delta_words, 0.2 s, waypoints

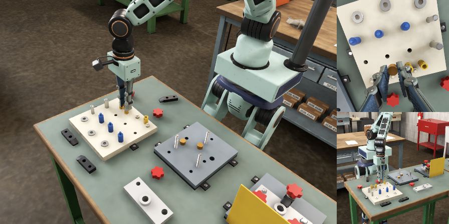R -110 579 721, -1 100 0, -67 0 74, 18. Base. Camera 1543, 4 65 76, 100 -7 0

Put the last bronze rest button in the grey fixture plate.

R right 44 up 11 near 29 tipaway 0 close 18 B500500500
